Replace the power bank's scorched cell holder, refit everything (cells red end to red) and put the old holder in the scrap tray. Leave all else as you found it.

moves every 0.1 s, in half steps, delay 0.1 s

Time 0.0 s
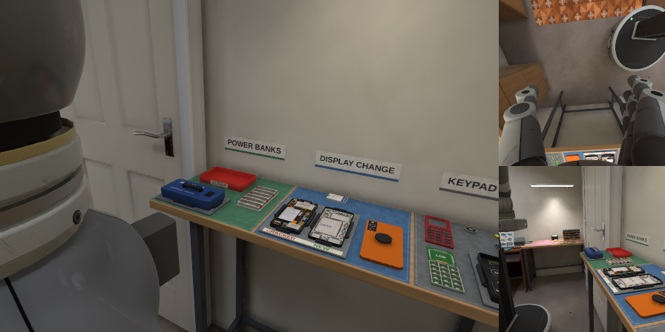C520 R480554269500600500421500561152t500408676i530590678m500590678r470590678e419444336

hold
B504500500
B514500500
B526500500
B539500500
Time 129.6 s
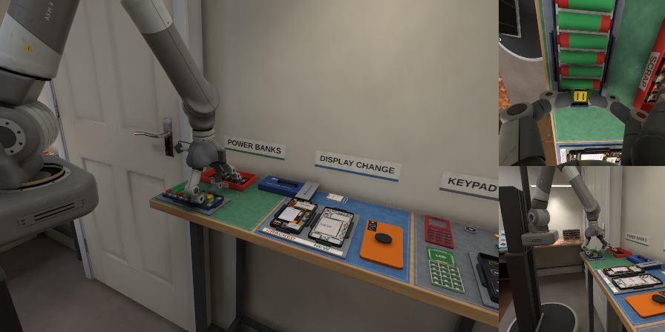C520 R472593440504600504548494587028t500472657i530626655m500524660r470623658e420444404

R526466504500480500500r500502498
R561470512502462501500
R597478519502444501500
R615488521502434501500r500503497
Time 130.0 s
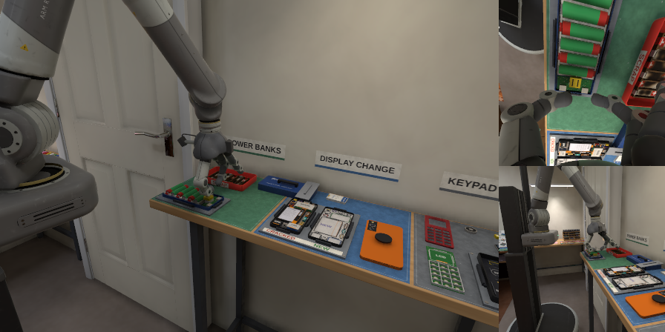C520 R479586442504600505533494594030t500472658i530625656m500526660r470622659e420444402

R618492520504432499500
R618494520504430499500
R620498521503428497500e590562481
R619502522503428497500
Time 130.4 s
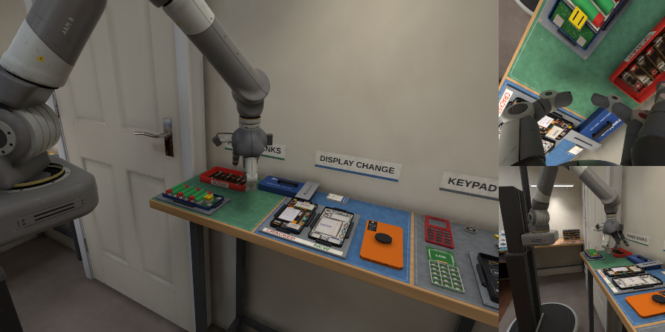C520 R504584446500600508482492598030t500472658i530625656m500526660r470622659e439454399

R617504522505430497500
R613508521505434497500
R609512521503438497500
R593520518503446497500
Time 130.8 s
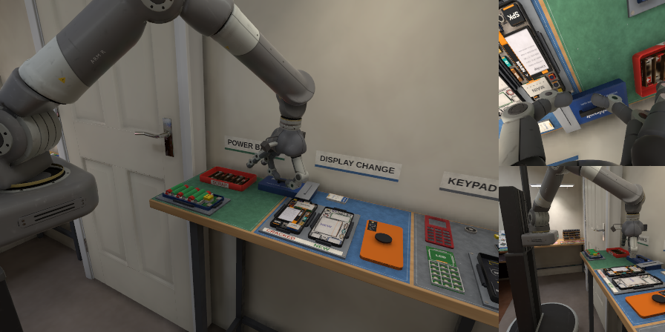C520 R530585450495599510434489574030t500472658i530625656m500526660r470622659e458471397

R575526516503454497500
R546518509501472496500
hold
hold
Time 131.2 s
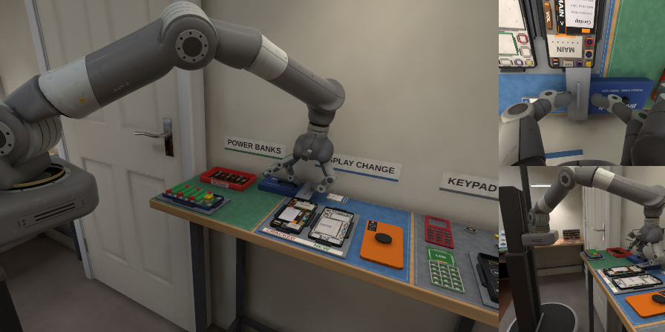C520 R546590453492599510413488548030t500472658i530625656m500526660r470622659e470489402

R500496500501500498500
hold
hold
R498506499t500503500m500497500r500503497
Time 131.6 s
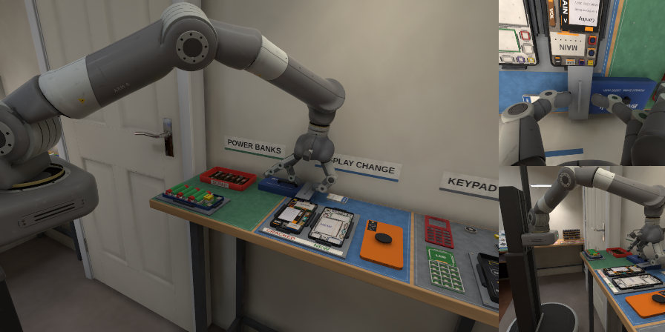C520 R547590453493599510413489547030t500472658i530625656m500526660r470622659e469489402

R500514500501498498500t500505500m500495500
R501516498m500495500
R500512500t500504500m500495500r500503497
Rt500499499i500500501m500499499
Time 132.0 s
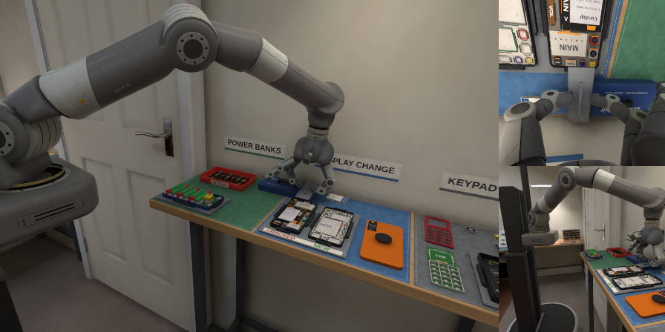C520 R547592453494599510412490547023t500476658i530625656m500522660r470622660e470489401

Rt500504498i500497503m500491496r500501499
Rt500510494i500494506m500482490r500498501
Rt500515492i500493506m500476486r500495504
Rt500499502i500502498m500506504r500505496
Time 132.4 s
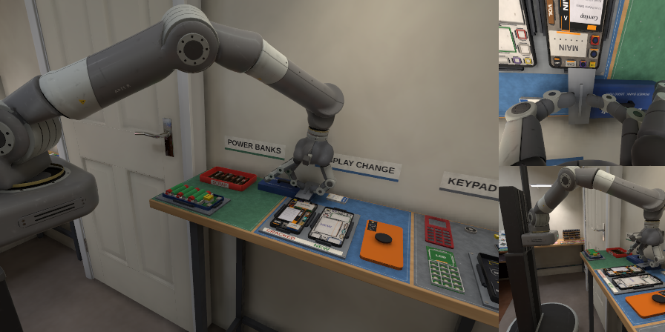C520 R547593453494599510412490547010t500480656i530623659m500513656r470619662e470490401

Rt500498504m500506508r500509492
Rt500500504m500503507
Rt500504502m500498503
Rt500506501m500496501
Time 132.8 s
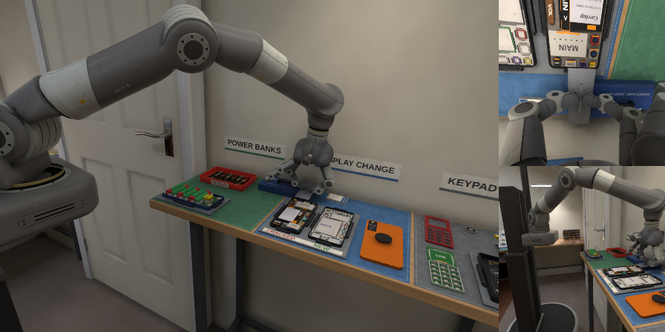C520 R546593453494599510412490547005t500483657i530624657m500511659r470620661e470490401

Rt500505500m500497500
Rt500505500m500499500
Rt500501499m500497498r500504496
Rt500502498i500496504m500494496r500502498
Rt500502497i500493506m500492495r500499500
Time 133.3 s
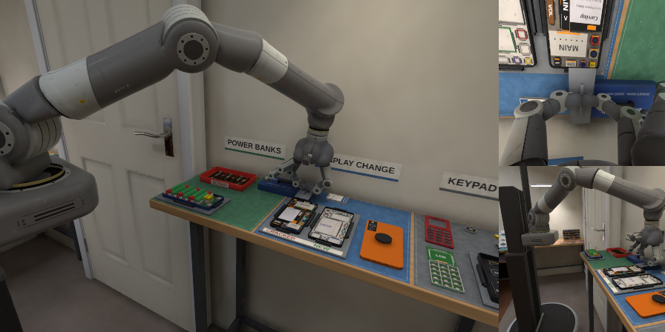C520 R547593453494599510412490547000t500488658i530625657m500509661r470620661e470489401

Rt500504497i500493506m500491495r500498501
Rt500505497i500494505r500498501
Ri500493505m500491495r500500499
R498498499500502500500t500506497i500493505m500490495r500501499
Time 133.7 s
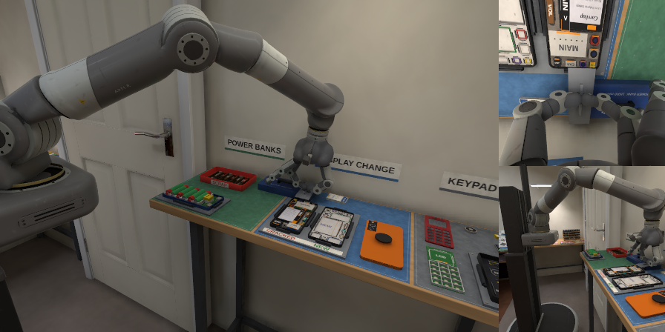C520 R546593453494599510412490547000t500487658i530618663m500508660r470613667e470490401

R488484498500508500500m500489494
R472470497500518500500t500507496i500493504r500502499
R437468498499530502500t500508495i500494504m500488493r500502499
R408474497499542504500i500493504r500501499
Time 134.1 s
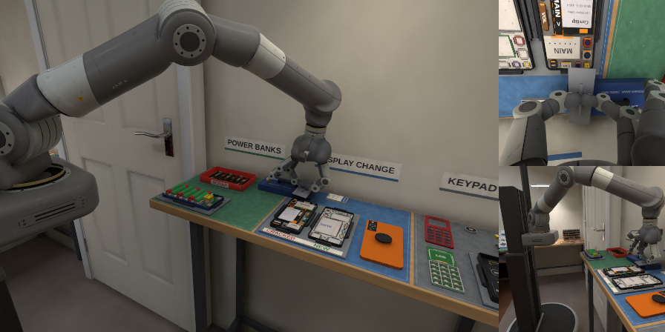C520 R544590453494599510416490553000t500487658i530610668m500508660r470610669e467485400

R392480496499548502500t500509495i500493504m500487492
R388484495499550502500t500509494i500494503m500486491r500499501
R387490497499552504500t500510494i500494503r500501499
R387494497501552504500i500494503r500501499
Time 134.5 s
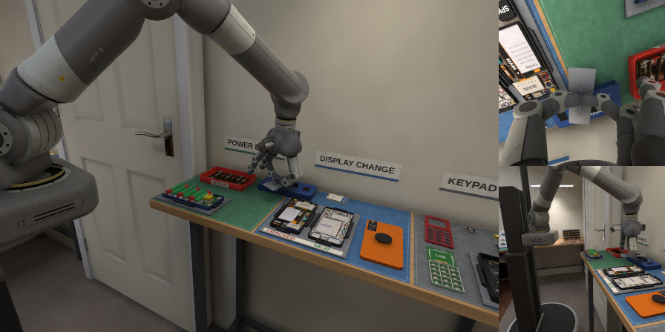C520 R521585452498599511439489579000t500487658i530602673m500508660r470607671e453465397

R388494495501554504500
R388494495499554504500i500496502r500496502
R387498497498554506500r500495503
R387502497499554504500r500495503
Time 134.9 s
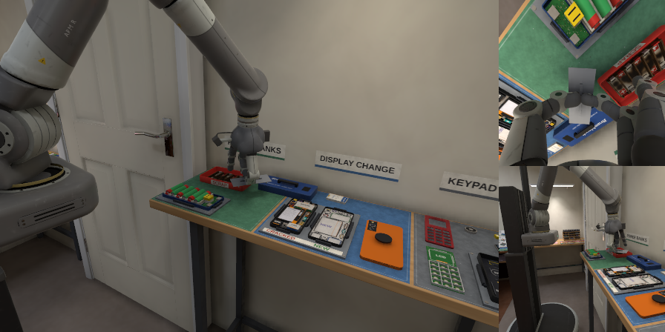C520 R497584452501599512477488597000t500487658i530596676m500508660r470607670e435451399

R388502495499554504500r500495503
R388504495501552504500
R389510497501550504500
R394514497499546504500
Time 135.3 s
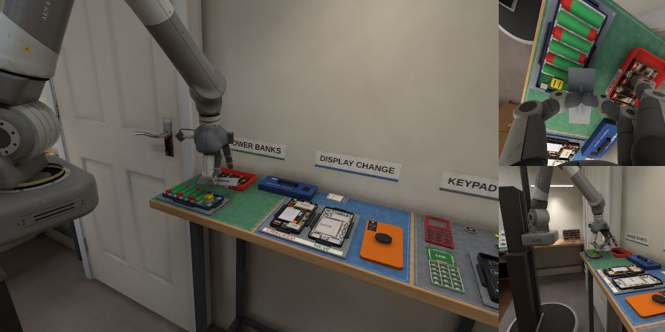C520 R472584451504599511518488598000t500487658i530595676m500508660r470601674e417443401

R417520496499538504500
R446522499499528502500
R475516500499516502500
hold
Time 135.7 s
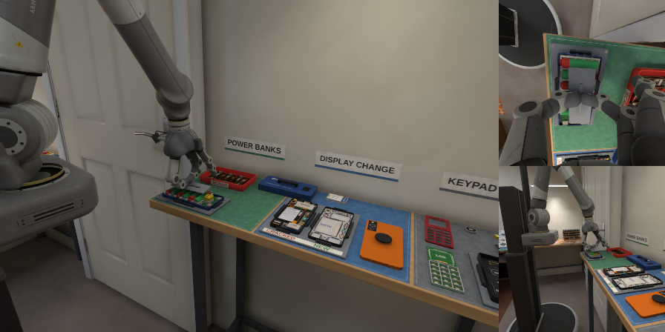C520 R453588451506599510546489588000t500487658i530595676m500508660r470601674e407440403

hold
hold
R500500500i500509495r500507496
Rr500509495
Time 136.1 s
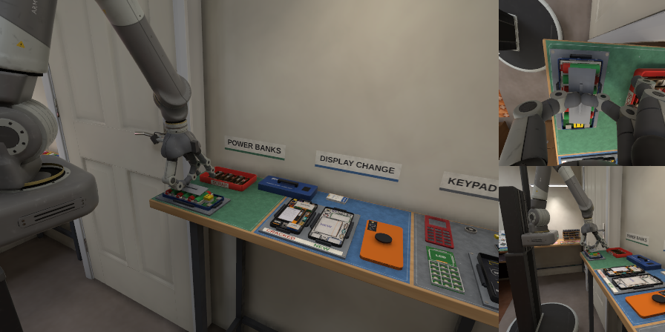C520 R452589451505599509548489587000t500487658i530595676m500508660r470601674e408440404

Ri500509495r500509495
Ri500509495r500507495
Ri500509495
Ri500509494
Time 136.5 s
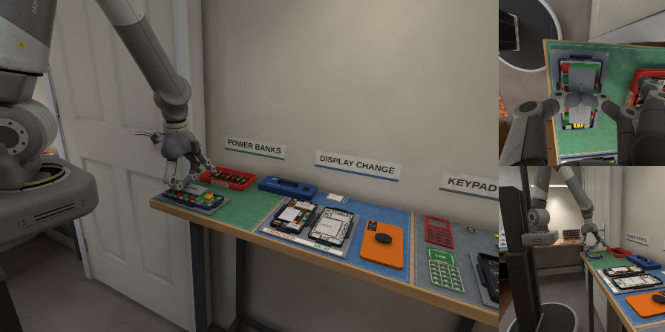C520 R452589451505599509548489587000t500487658i530605671m500508660r470610669e408440404

Ri500508494
Ri500508494r500504498
hold
hold
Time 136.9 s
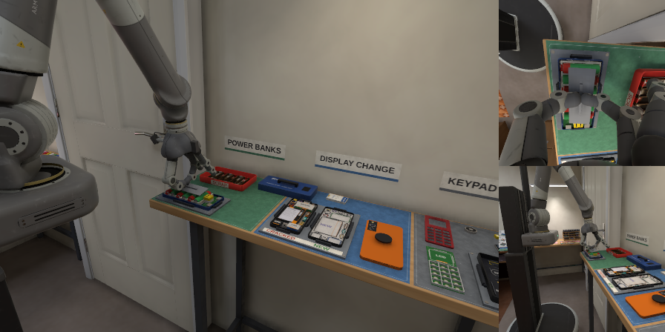C520 R452589451505599509548489587000t500487658i530616664m500508660r470609670e408440404

R499506502492500504500
R501510503485502506500
R503512503
R502510501497500501500
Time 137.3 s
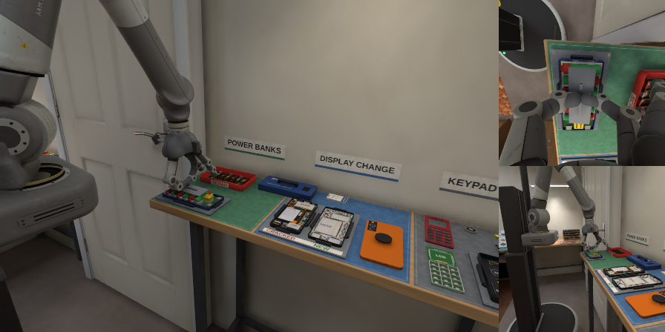C520 R452590451503600504549495587000t500487658i530619662m500508660r470612667e410441406

R499508497
R498510499
R498514499
R500516500
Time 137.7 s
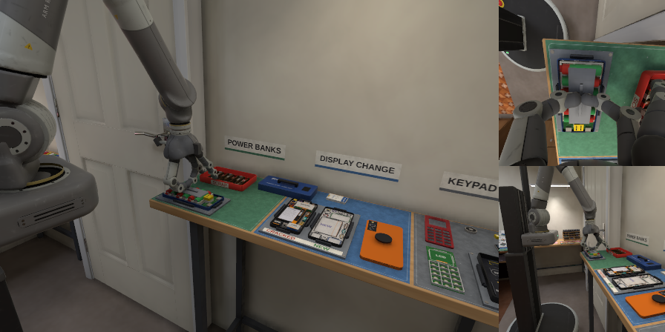C520 R453592451502600503549496587000t500487658i530619662m500508660r470612667e412442407

R500516500t500506497i500506495m500489495r500508494
Rm500489495
R500508500t500507497i500506495r500508494
R498502499r500506495
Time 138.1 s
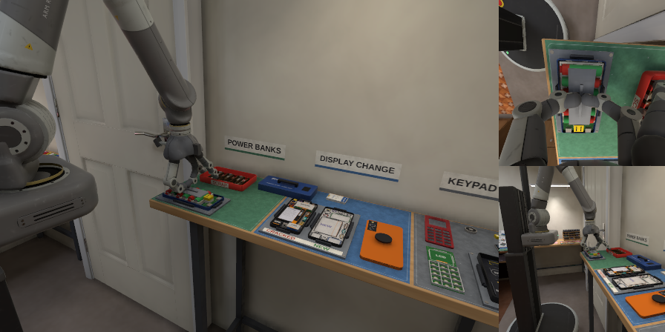C520 R453592451502600503549496587000t500487657i530623658m500509659r470617663e413442407

R498502499r500504496
Rr500503497
hold
hold
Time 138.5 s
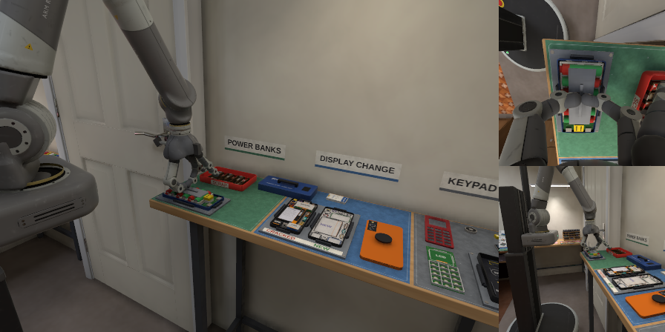C520 R453592451502600503549497587000t500487658i530626656m500508660r470621661e412442407

R500500500t500504498m500494497r500502499
R500498500t500500499m500499500r500500501
R500498500t500498500m500502500
R498496499t500497500m500503500
R500494500t500492501m500509500r500501499
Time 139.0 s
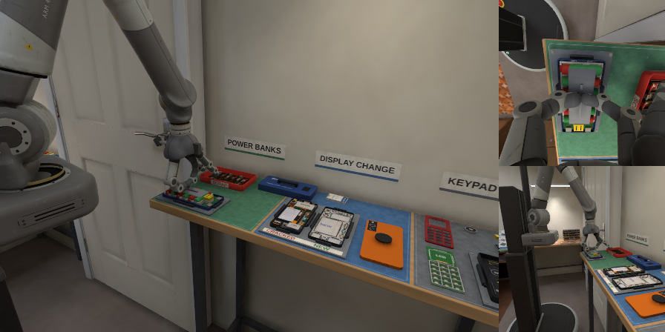C520 R453592451502600503549497587000t500487657i530626656m500509660r470621660e412442407

R502492501500498500500t500493500i500499501m500509500r500503497
R510480501500492500500r500504496
R522468503500484500500
R554466509500468500500r500505496
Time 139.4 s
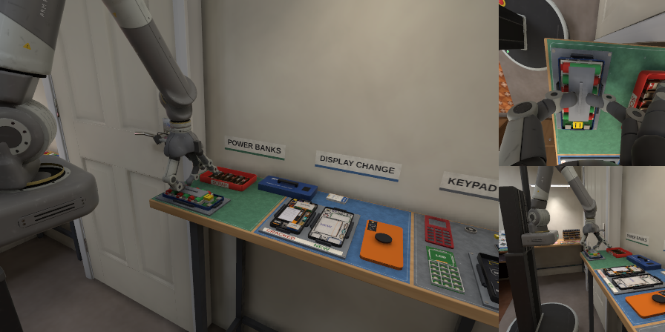C520 R453589451502600503546497589014t500480658i530626656m500517660r470620661e410441406

R587470518498454499500
R606478524497446501500
R608482523500442500500r500504496
R609486521500440500500r500503497
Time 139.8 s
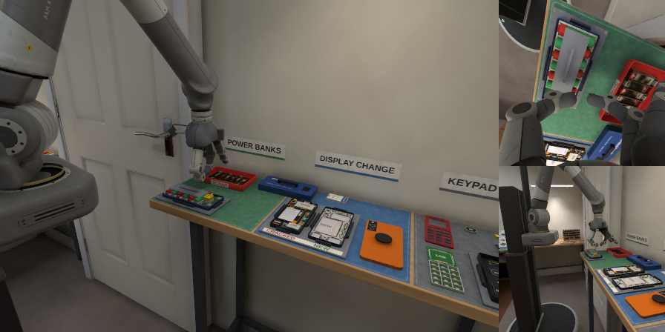C520 R470582454501600502516497599016t500479657i530625656m500519660r470622659e418444405

R608488523500440500500e579538497
R610490524501440498500r500504496
R611492522501438498500
R608494523501438498500
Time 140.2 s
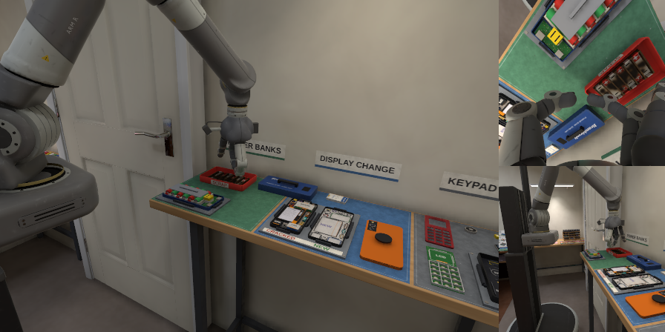C520 R494580459499600503470497595016t500479658i530625656m500519660r470622659e435452405

R608498525501440498500
R608502523501442498500
R606506522499444497500
R590516521499452497500
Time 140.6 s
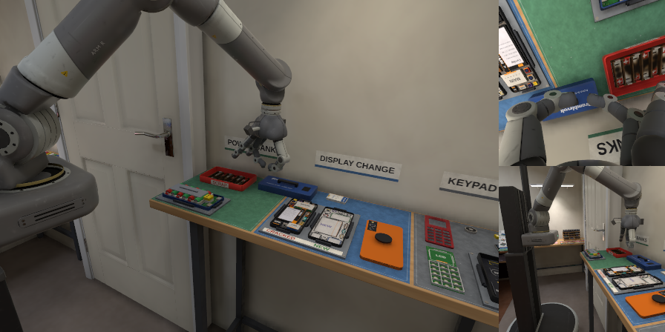C520 R519579464498600502430497571016t500479658i530625656m500519660r470622659e452465406

R566522516501462498500
R535514507501478498500
hold
hold
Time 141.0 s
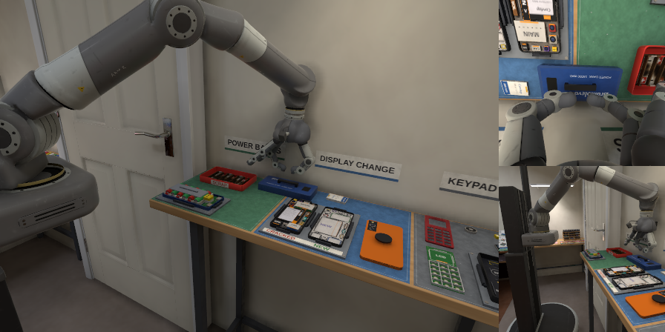C520 R534583466497600501413497548017t500479658i530625657m500519660r470622659e462479410

hold
Rt500499501m500501501
Rt500487508i500499501m500513508r500503497
Rt500455516i500497502m500545516
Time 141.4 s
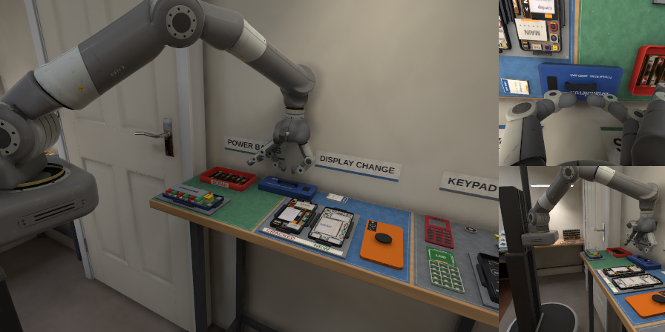C520 R534582467498600501412498548017t500479658i530625657m500519660r470622659e461478410

Rt500423507i500499500m500571511r500500499
Rt500417492i500496502m500575497r500497500
Rt500440484i500496501m500557485
Rm500532485
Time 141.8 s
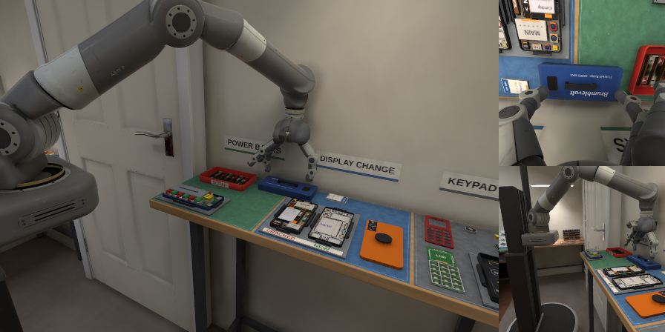C520 R534582467498600501413498548148t500414672i530622658m500585675r470620661e461478410

Rt500486491m500516490r500501498
Rt500493495m500507496
R500504500t500504504i500495502m500495502r500495502
R500518500t500504504i500494503m500494503r500494503
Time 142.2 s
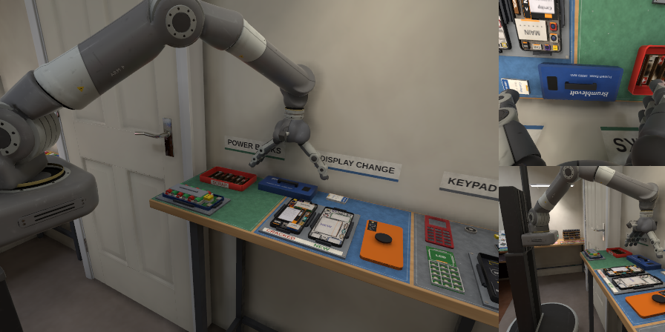C520 R533582467498600501413498548152t500382657i530617661m500618660r470618660e461478410

R500536500i500494503r500494503
R500544500t500501500i500499500m500500501r500499500
R500544500501500498500t500507505i500496503m500496503r500496503
R498540499t500502502i500499501m500497502r500498502
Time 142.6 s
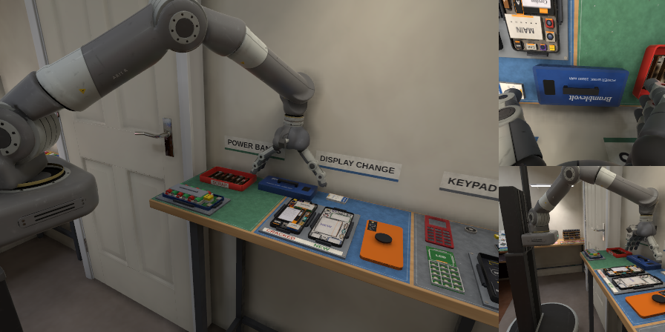C520 R534589467498600501412498548152t500386661i530611664m500612663r470612663e463481411

R500530500t500507505i500496503m500496502r500495503
R500516500t500499500i500501500m500499500r500499500
R500506500i500501500
Rt500498499
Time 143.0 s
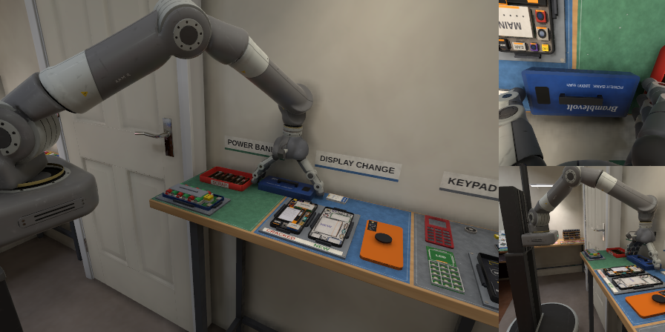C520 R534596467498600501413498548152t500391664i530608666m500609666r470608666e465483411

Rm500501500r500501500
Rt500505504i500495504m500497503r500498502
Ri500494505r500497503
Rt500505504i500493505m500495504r500496504
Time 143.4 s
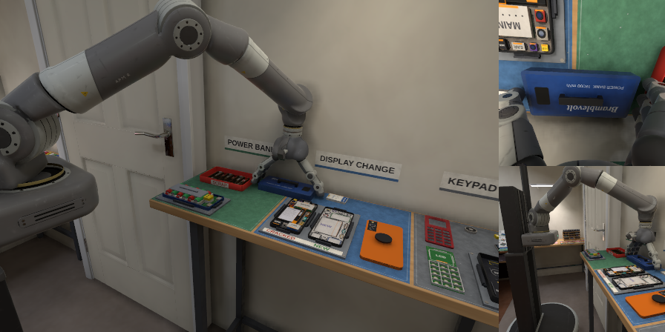C520 R534596467499600501413498548152t500390665i530608667m500608667r470608666e465483411

Rt500506504i500493504m500494504r500496503
Rt500506504i500493504m500494504r500495504
Rt500502502m500495504r500494504
Rt500500499i500501500m500499501r500495504
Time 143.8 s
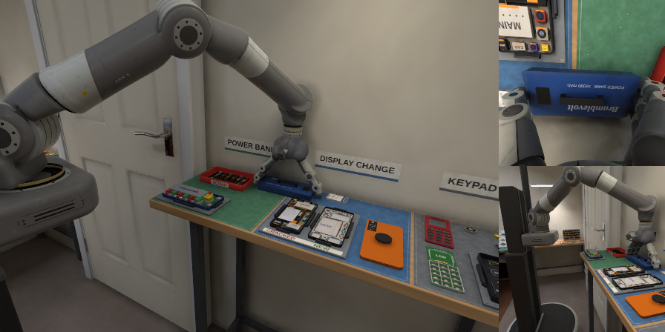C520 R534596467499600501413498548152t500395668i530602671m500602671r470604670e465483411

Rt500500499i500501500m500501500r500494504
Rt500508505i500497502m500496502r500498501
Rt500515509i500492504m500492504r500495502
Rt500523511i500489504m500488505r500491503
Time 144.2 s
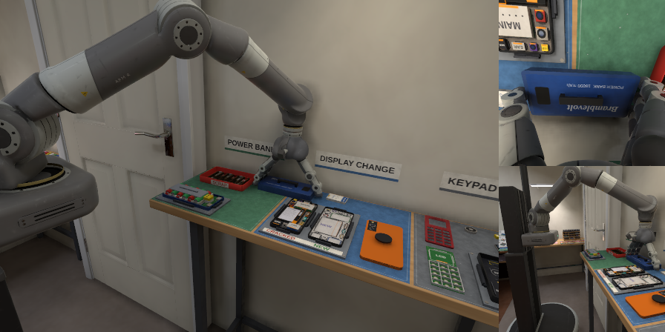C520 R534596467498600501413498548152t500395668i530602672m500602672r470601672e465483411

Rt500524510i500489504m500488505r500489504
Rt500522510i500489505
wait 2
Rr500490505
R498500499
R494482498
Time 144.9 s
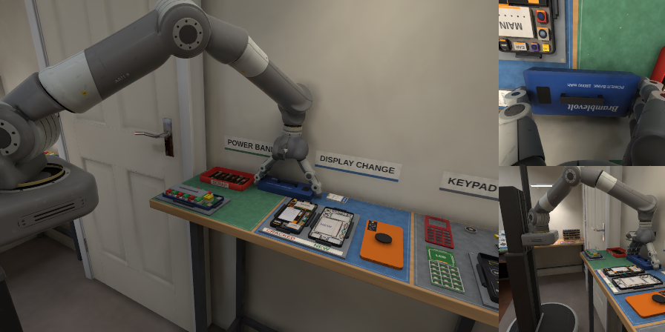C520 R534595467499600501413499548152t500397670i530601672m500601672r470601672e464483411

R484464497
R456456487
R423458479
R403466474
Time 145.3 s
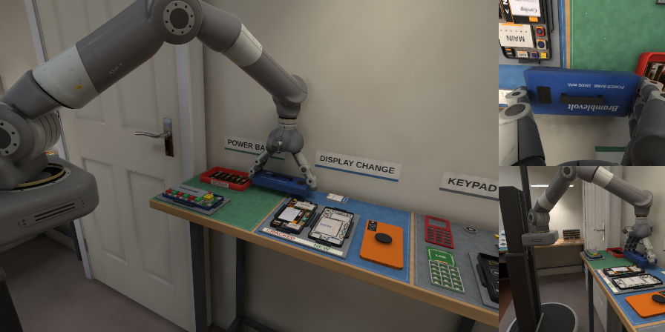C520 R527588465499600501412499548152t500397670i530601672m500601672r470601672e461477409

R396474472
R394482471
R394484471
R394486471
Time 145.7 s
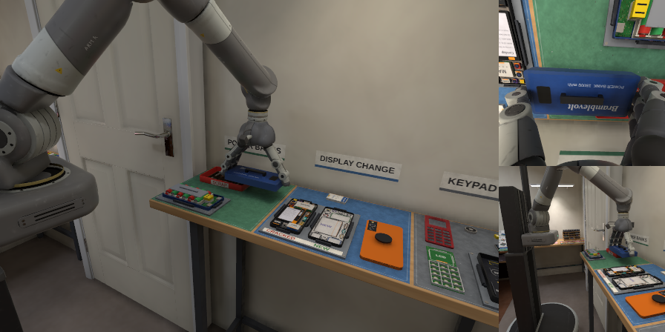C520 R504583459500600501413499548152t500397670i530601672m500601672r470601672e446460403

R394490471
R392494469499500504500t500520509i500488505m500488505r500489505
R392496469
R394502471
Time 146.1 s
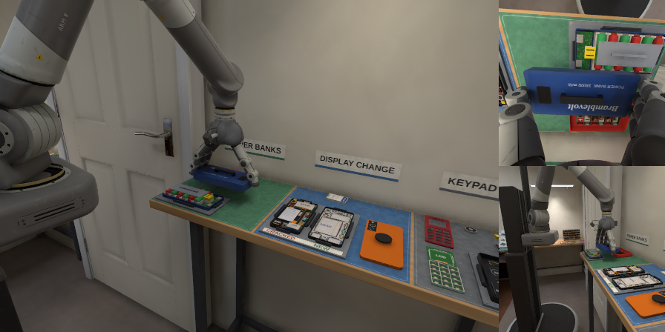C520 R480581453499600501413499548152t500397670i530601672m500601672r470601672e430448399

R399508473
R421516478
R448522485
R477516494
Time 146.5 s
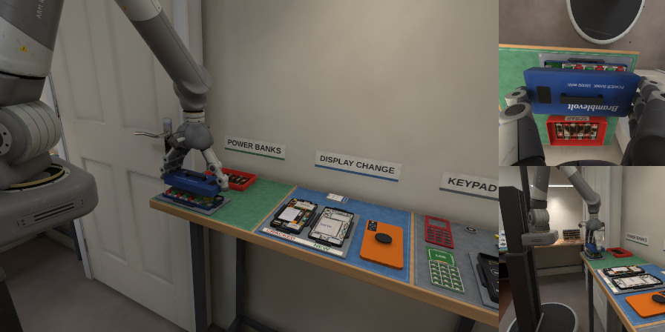C520 R460584447499600501413499549152t500397670i530601672m500601672r470601672e416442398

R494504498
hold
hold
hold
hold
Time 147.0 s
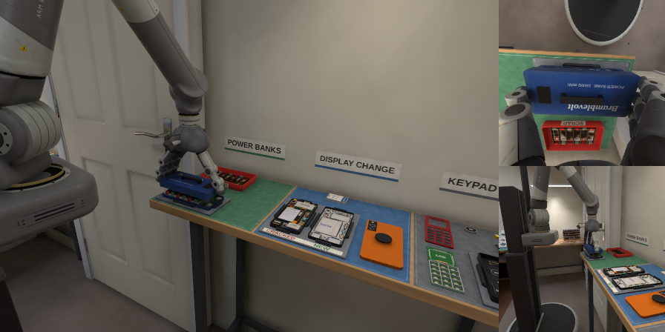C520 R458585447498600501413498548152t500397670i530601672m500601672r470601672e415442398

R500500500
hold
Rt500519509m500487506
hold
R500502500t500523510i500486506m500485506r500487505
R502510501501498498500t500535513i500480508m500480508r500482507
R502520501t500536513m500479508r500481507e520506498
R500522500t500537513i500480508m500479508
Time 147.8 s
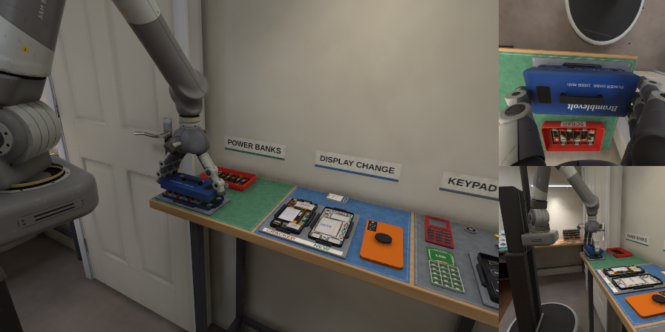C520 R459587447499600501412498548152t500397670i530600672m500600673r470599672e416442398

R500520500i500480508
R500518500
R498516499
R500514500
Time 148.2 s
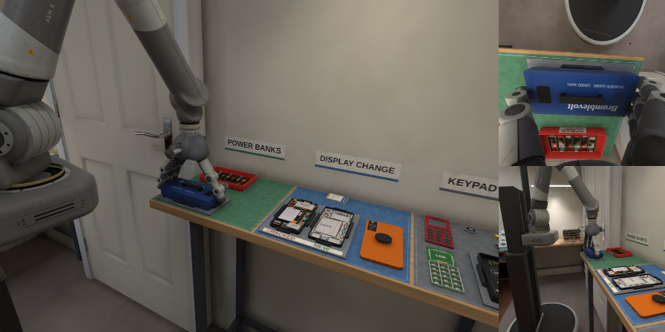C520 R458591447499600501412498548152t500397670i530600672m500600672r470599672e421444398

R501516498
R501520498502500501500
R501524498t500540514i500481508m500480508
R500524500
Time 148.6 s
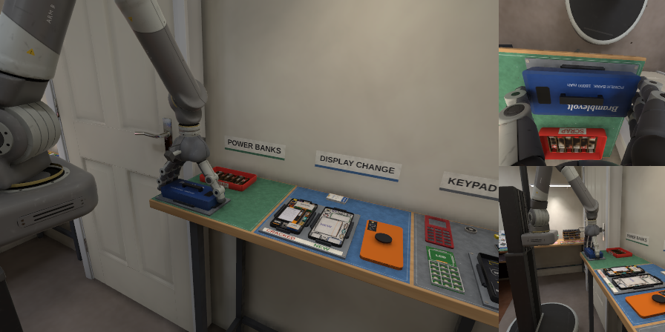C520 R458592447500600502412499548152t500397670i530600672m500600672r470600672e422444399

hold
R500514500
R498504499
R498500499
R500496500
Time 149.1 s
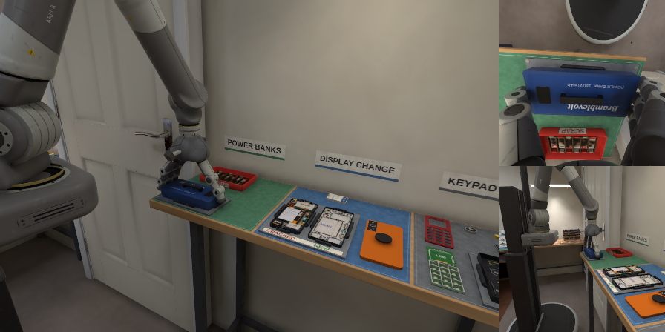C520 R459592447500600502412499548152t500397670i530600672m500600672r470600672e421444399

R500494500
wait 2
R500498500t500529511i500485506m500485506r500486506
R500500500t500509504i500495502m500495502r500495502
Rt500499500i500501500m500501500r500501500
R500494500t500498499i500502499m500502499r500502499
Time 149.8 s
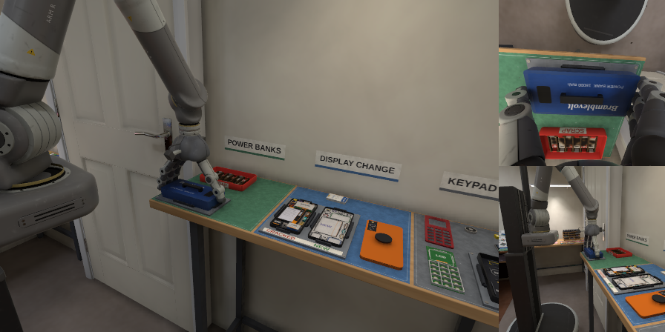C520 R459591447500600501412499548152t500397670i530601672m500600672r470600672e421444399

R500472500t500497498i500503498m500503498r500503498
R500450500t500497497i500504496m500504496r500504496
R498432499t500489490i500512491m500512491r500513491
R498420499r500510493
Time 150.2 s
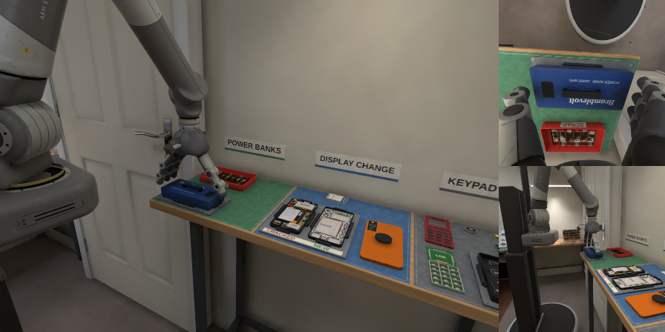C520 R459585447500600502412499548152t500394668i530603670m500603670r470603670e416442397

R500414500t500492493r500508495
R500414500t500496497i500503498
R500424500
R500440500
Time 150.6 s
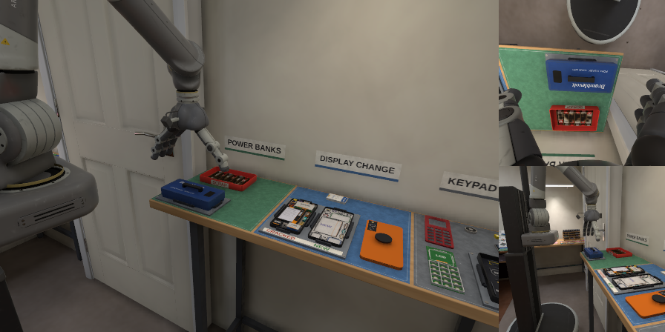C520 R458567447500600502412499548152t500385660i530614663m500613663r470613663e398438396

R500466500
hold
hold
hold
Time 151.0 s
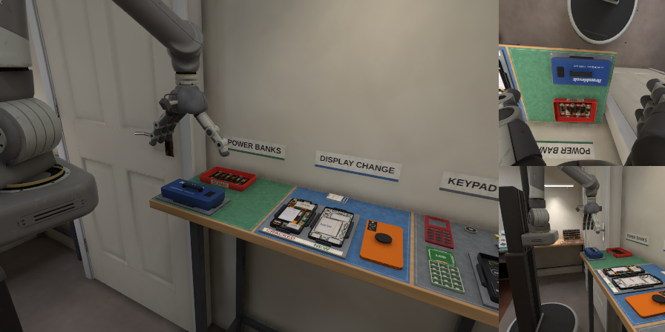C520 R458558447499600502412499548152t500384659i530614663m500614663r470614663e391437397

hold
hold
hold
hold
